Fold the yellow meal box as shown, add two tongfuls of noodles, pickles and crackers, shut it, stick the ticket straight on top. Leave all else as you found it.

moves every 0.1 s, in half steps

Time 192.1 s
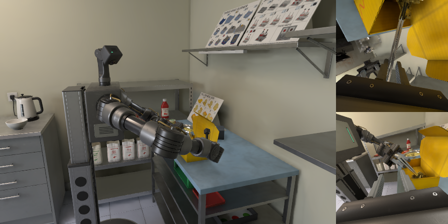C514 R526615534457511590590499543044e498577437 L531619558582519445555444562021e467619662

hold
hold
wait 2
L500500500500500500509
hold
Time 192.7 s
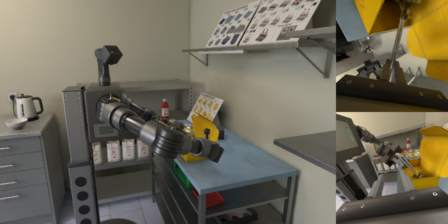C514 R526615534457511590590499543044e498577437 L531619558582519445555444562011e467619662

hold
hold
hold
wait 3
L499498501
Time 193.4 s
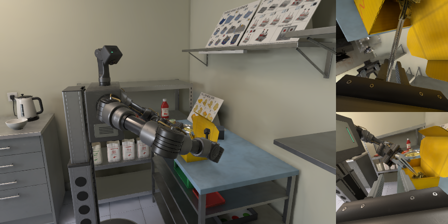C514 R526615534457511590590499543044e498577437 L531619558582519445555444562020e467619662

hold
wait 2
L500500500500500500479
hold
hold
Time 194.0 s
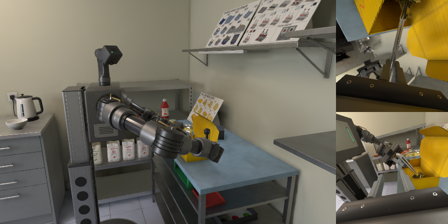C514 R526615534457511590590499543044e498577437 L531619558582519445555444562012e467619662

hold
L499500501500500500509
hold
hold
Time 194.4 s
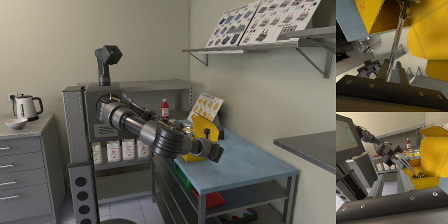C514 R526615534457511590590499543044e498577437 L531619558581519445555444562021e467619662

hold
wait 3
L500498500500500500479
hold
hold
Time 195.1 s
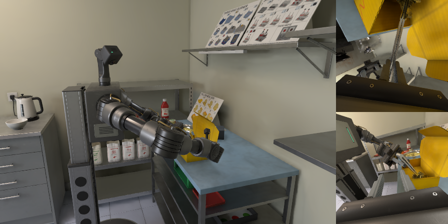C514 R526615534457511590590499543044e498577437 L531619558581519445555444562012e467619662

L500500500
L500500500499500499509
hold
L500500500500500500500
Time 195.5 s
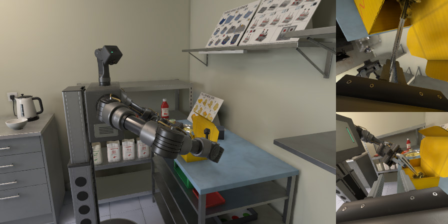C514 R526615534457511590590499543044e498577437 L531619558582518445555444562011e467620662

hold
hold
hold
hold
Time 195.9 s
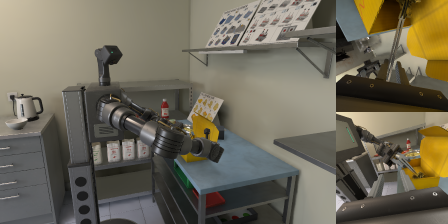C514 R526615534457511590590499543044e498577437 L531619558582519445555444562021e467619662

hold
hold
hold
hold
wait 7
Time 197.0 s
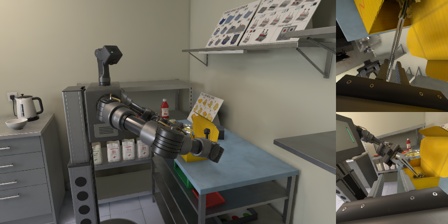C514 R526615534457511590590499543044e498577437 L531619558582519445555444562021e467619662

hold
hold
hold
hold
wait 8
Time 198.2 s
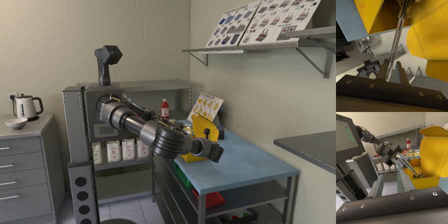C514 R526615534457511590590499543044e498577437 L531619558582519445555444562021e467619662

hold
hold
hold
hold
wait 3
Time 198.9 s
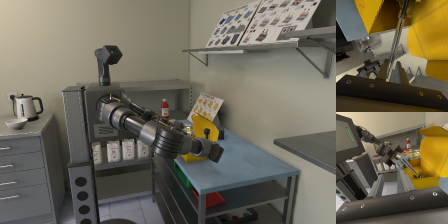C514 R526615534457511590590499543044e498577437 L531619558582519445555444562021e467619662

hold
hold
hold
hold
hold
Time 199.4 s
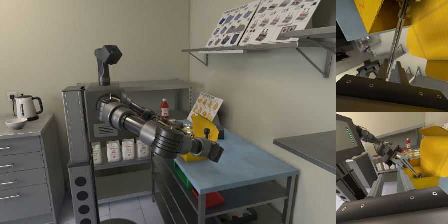C514 R526615534457511590590499543044e498577437 L531619558582519445555444562021e467619662

hold
hold
hold
hold
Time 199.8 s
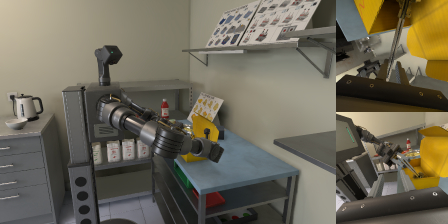C514 R526615534457511590590499543044e498577437 L531619558582519445555444562021e467619662

hold
hold
hold
hold
